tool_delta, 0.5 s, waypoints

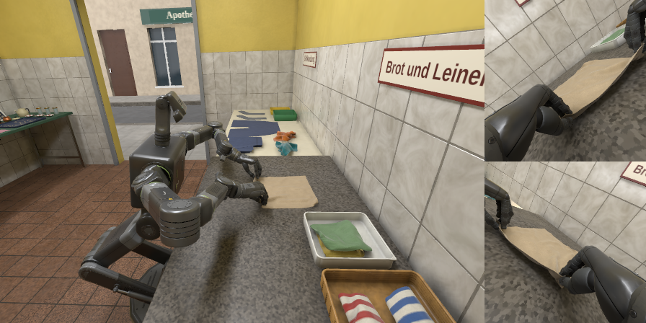R 60 567 862, 34 89 31, 84 -44 33, 0, tips 13 42 124, 21 49 125, 5 49 126, -13 47 122, -28 49 109. L 58 581 1100, 40 90 -19, -87 44 22, 0, tips 15 -37 124, 21 -52 126, 4 -51 126, -13 -51 122, -28 -53 109. Base. Camera 604, -1 41 91, 100 3 0

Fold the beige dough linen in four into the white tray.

R500500500t506534482i497480491m499487493r500500500l500500500 L501502500t503470488i498517493m501510496r500503500l500503500 B500500500
